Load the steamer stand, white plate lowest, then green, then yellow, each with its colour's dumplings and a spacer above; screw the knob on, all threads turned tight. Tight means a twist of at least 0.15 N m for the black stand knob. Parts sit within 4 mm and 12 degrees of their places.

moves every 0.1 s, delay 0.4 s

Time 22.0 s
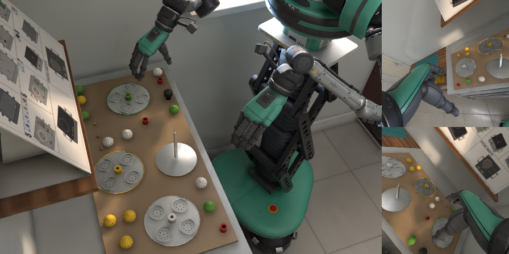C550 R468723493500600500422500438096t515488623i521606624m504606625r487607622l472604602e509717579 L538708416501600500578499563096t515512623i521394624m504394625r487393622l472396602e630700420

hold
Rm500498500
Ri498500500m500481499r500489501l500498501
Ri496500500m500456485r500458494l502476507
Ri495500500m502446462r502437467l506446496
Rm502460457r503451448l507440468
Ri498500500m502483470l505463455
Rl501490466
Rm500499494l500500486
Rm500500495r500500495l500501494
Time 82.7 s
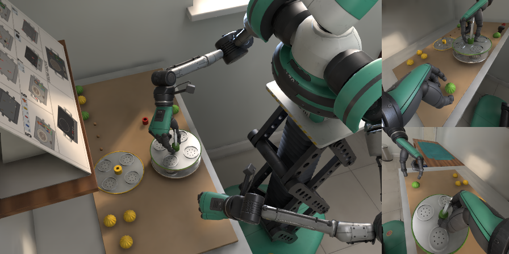C550 R485768451534592482456499410015t516525625i516567626m507545563r490543556l478542551e535740540 L516774401509591541598499482027t515482625i515424626m507456574r490460566l478461559e615717352

Rm500500502
Ri499501500m500500502r500501503
Rm500500502r500500502l500500502
Ri500502499
R499499501
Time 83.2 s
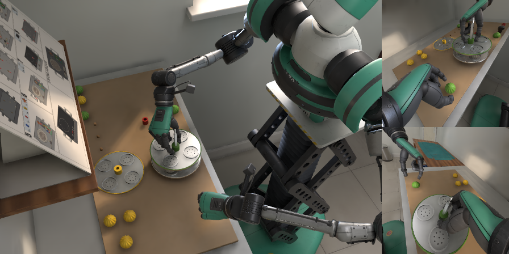C550 R485768451534592482456499410018t516523625i515570626m507544572r490540563l479539557e535740540 L516774401509591541598499482027t515482625i515424626m507456574r490460566l478461559e615717352

R493490504500501500500t499498500
R487481507500502500500i500500501
R484481514500503500500t499500500e494496502
R485490523500504499500t500496500i500503500
R492500536499505499500t500495500i500504500
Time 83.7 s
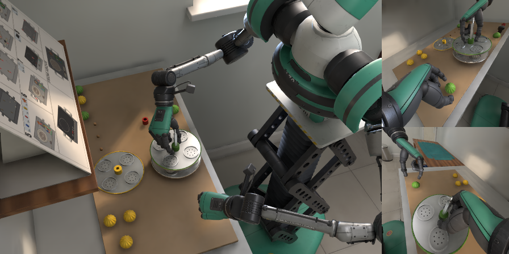C550 R485768451534592482456499410019t515523625i515571625m507543574r490540566l478539560e534740541 L516774401509591541598499482027t515482625i515424626m507456574r490460566l478461559e615717352

R499507548500506499500i500504500
R504510555500506499500
R505511556500507499500
R505512556500507499500e535494522
R504513556500506499500
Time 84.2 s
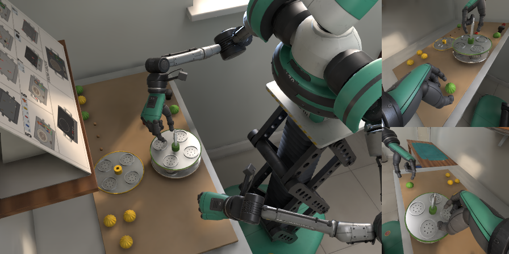C550 R478762464534592479450498414026t515518625i515575625m507544574r490540566l478539560e538737549 L516775401509591541598499482027t515482625i515424626m507456574r490460566l478461559e615717352

R505514555500506498500
R505515553500506498500 L500499500
R504513545500505499500
R503509533501504499500
R502505517
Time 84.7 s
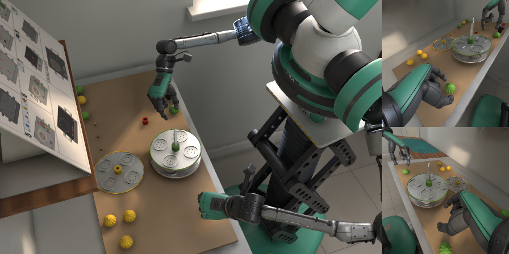C550 R481768493532591474440498420028t515517625i515576626m507544574r490540566l478539560e556734560 L516775401509591541598499482027t515482625i515424626m507456574r490460566l478461559e615717352

R501502506
R500500500500500500500
hold
hold
R500500500
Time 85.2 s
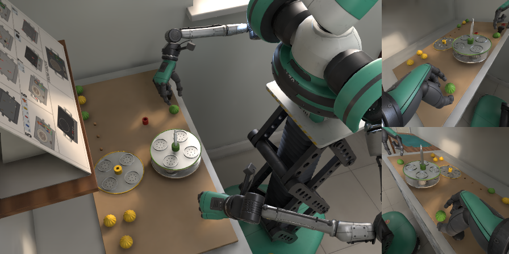C550 R482773510531591472434500425028t515517625i515576626m507544574r490540566l478539560e563732562 L516774401509591541598499482027t515482625i515424626m507456574r490460566l478461559e615717352

hold
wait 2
R499510494
R497520489
R497524490
R498520495
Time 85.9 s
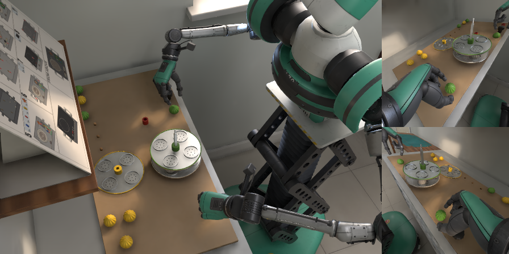C550 R482773510531591472434500425028t515517625i515576626m507544574r490540566l478539560e563732562 L516774401509591541598499482027t515482625i515424626m507456574r490460566l478461559e615717352

R500512498
hold
hold
Rt501505500i500497500
R500500500t501507500i500494500
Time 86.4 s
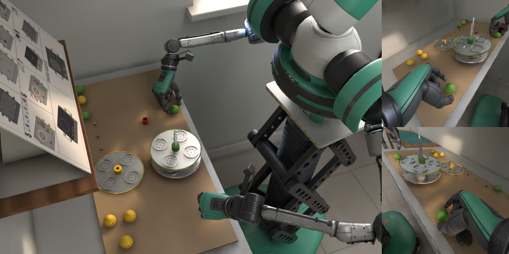C550 R481783507531591472434500425028t515517625i515576626m507544574r490540566l478539560e561734559 L516774401509591541598499482027t515482625i515424626m507456574r490460566l478461559e615717352

R500501500t500506500
Rt500505500i500494500
Rt500501500i500498500
Rt500504499i500495499m500500498r500500498l501500499
Rm500500497r500500497l501500497
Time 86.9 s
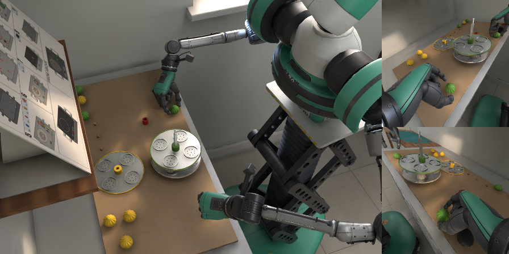C550 R481783507531591472434500425019t515523625i515571626m507543574r490540566l478539560e561734559 L516774401509591541598499482027t515482625i515424626m507456574r490460566l478461559e615717352

Rt500506499i501494499m500500497
Rm500500497r500500497
Rm500500497r500501498l500501498
Rr500501498
R500498500
R500488499
R501477495
R503474484
